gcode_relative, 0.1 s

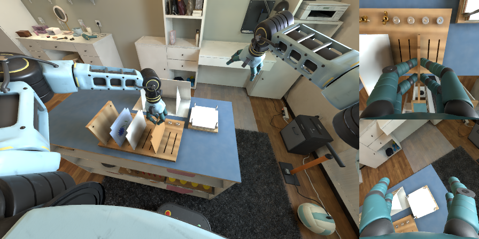R 733 -98 1156, 62 4 -79, -33 -89 -30, 112, tips 19 -66 131, 19 66 131, -19 66 131, -19 -66 131. L 466 238 965, 0 0 -100, 8 -100 0, 0, tips 19 6 130, 19 -8 130, -19 -7 130, -19 7 130. Base. Head 17 50. Camera 129 24 1424, 62 19 -76, 29 -96 0

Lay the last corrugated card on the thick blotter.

T2 G91 G1 X0.5 Y-1.3 Z12.4 A0.2 B-0.5 C0.5 S0.0
